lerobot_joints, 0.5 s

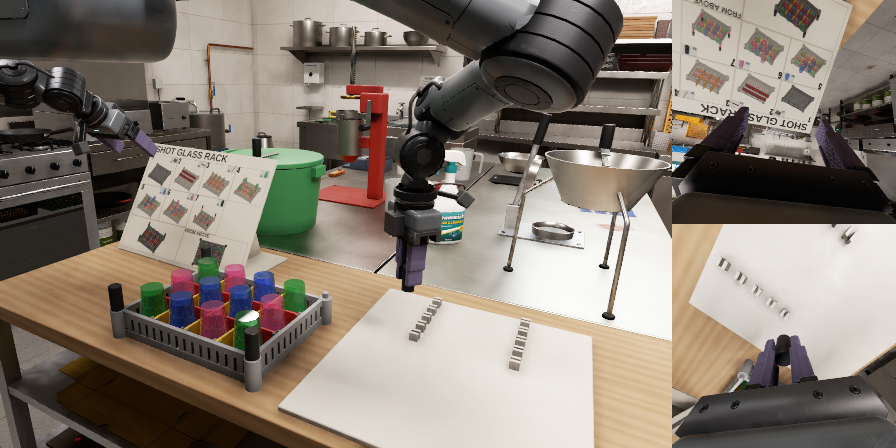R joints 6 68 -30 113 -76 -29 -19, 310 -397 986, 0 0 -100, -71 -70 0, 20. L joints -28 56 -2 138 -13 -53 66, 423 309 1130, 77 0 -64, 0 100 0, 94. Torso joints 630. Base. Camera -406 -550 1307, 88 36 -31, 38 -92 3
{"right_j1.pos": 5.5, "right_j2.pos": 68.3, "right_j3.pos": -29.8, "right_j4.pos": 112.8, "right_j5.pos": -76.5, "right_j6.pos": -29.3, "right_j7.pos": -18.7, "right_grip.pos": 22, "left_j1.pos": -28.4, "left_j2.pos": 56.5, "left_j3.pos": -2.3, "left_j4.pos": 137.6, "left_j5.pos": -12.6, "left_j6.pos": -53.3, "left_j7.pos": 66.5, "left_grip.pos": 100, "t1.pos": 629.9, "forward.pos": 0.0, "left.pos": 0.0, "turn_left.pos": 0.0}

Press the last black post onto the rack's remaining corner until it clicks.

{"right_j1.pos": 31.7, "right_j2.pos": 56.2, "right_j3.pos": -59.2, "right_j4.pos": 116.7, "right_j5.pos": -83.7, "right_j6.pos": -35.2, "right_j7.pos": 5.0, "right_grip.pos": 1, "left_j1.pos": -28.4, "left_j2.pos": 56.4, "left_j3.pos": -2.3, "left_j4.pos": 137.5, "left_j5.pos": -12.5, "left_j6.pos": -53.2, "left_j7.pos": 66.4, "left_grip.pos": 100, "t1.pos": 630.5, "forward.pos": -0.2, "left.pos": 0.2, "turn_left.pos": 0.0}
